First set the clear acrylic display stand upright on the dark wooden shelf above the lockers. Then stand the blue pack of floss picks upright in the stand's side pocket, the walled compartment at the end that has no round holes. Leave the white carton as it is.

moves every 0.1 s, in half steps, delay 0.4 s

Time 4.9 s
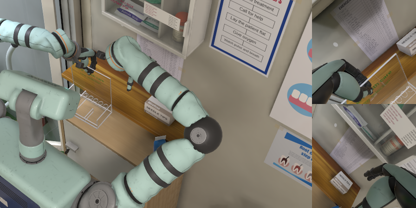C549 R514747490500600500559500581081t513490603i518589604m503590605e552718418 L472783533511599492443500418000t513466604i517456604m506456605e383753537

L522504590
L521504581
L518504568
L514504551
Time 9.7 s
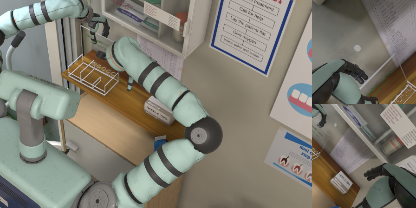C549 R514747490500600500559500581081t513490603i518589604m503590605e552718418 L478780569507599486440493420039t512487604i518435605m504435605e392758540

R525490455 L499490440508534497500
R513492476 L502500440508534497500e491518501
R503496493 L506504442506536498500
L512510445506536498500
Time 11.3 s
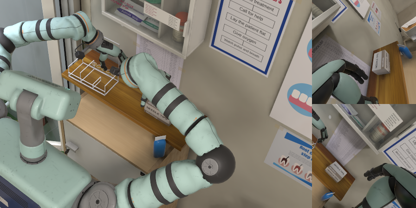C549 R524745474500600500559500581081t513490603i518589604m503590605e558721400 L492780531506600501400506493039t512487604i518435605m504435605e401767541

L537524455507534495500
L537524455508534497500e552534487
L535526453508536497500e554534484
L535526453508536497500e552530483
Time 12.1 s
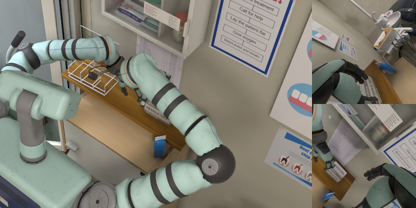C549 R524745474500600500559500581081t513490603i518589604m503590605e558721400 L511793510513599508413508549039t512487604i518435605m504435605e422780539

L534524454509534496500
L535524456509534496500
L534522459508532497500
L528520463505528497500
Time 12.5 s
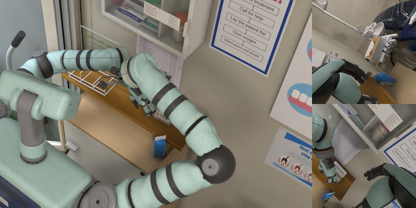C549 R524745474500600500559500581081t513490603i518589604m503590605e558721400 L520799501517598509430505571039t512487604i518435605m504435605e434785534

L522516469505524497500
L510508483
L500500493502504499500
hold
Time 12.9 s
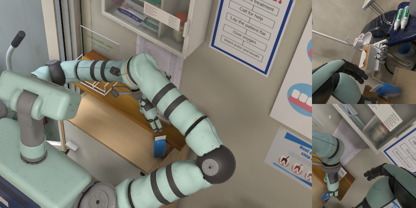C549 R524745473500600500559500581081t513490603i518589604m503590605e558721400 L527804492521597511448502586039t512487604i518435605m504435605e445787527

L496496501
hold
hold
R496496498 L497496502
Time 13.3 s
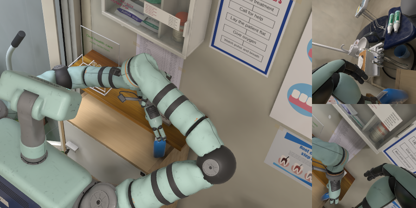C549 R524745473500600500559500581081t513490603i518589604m503590605e558721400 L532808487524597510461500592039t512487604i518435605m504435605e449788524

R494494499 L495496503
R494494499 L494496502
hold
hold
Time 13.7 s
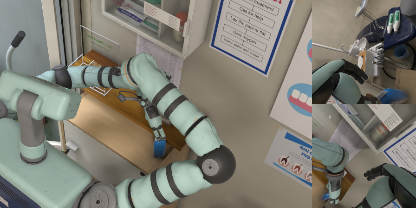C549 R524745473500600500559500581081t513490603i518589604m503590605e558721400 L532808487524597510461500592039t512487604i518435605m504435605e449788524

hold
L501522502t500499500
L504548502t501494500i500504500m500501500
L507556503t500498500i500502500m500502500
L507554503t500495500i500503500
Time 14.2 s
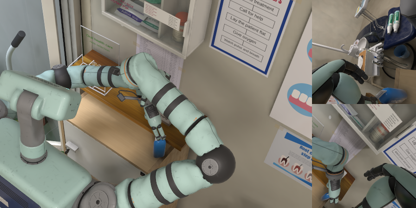C549 R524745473500600500559500581081t513490603i518589604m503590605e558721400 L531807488524597510461500592039t512487604i518435605m504435605e448788524

L504546502t500501500i500499500
L501534502i500499500
L500518500i500499500
hold
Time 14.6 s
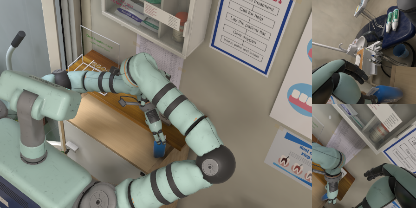C549 R524745473500600500559500581081t513490603i518589604m503590605e558721400 L533816488524597510461500592034t513483604i518437605m504435605e448794523

Lt500501500
hold
Lt500498500i500503500m500502500
Lt500495500i500505500m500504500
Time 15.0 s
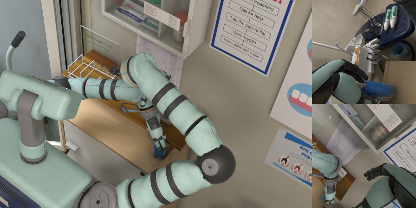C549 R524745473500600500559500581081t513490603i518589604m503590605e558721400 L534825489524597510461500592035t513484604i518437605m504437605e448799521

Li500505500m500504500
Lt500496500i500505500m500504500
Lt500496500i500505500m500504500
Li500505500m500504500
Lt500496500i500505500m500504500
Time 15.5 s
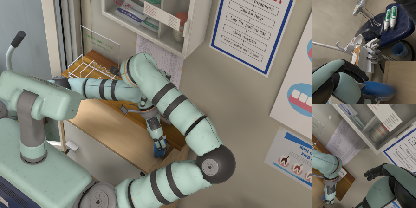C549 R524745473500600500559500581081t513490603i518589604m503590605e558721400 L534825489524597510461500592029t513482604i518440605m504439605e448799521

Lt500501500i500505500m500499500
Lt500497499i500502499m499500500
Lt501491498i499504498m500502499
Lt501485496i499507497m500504499
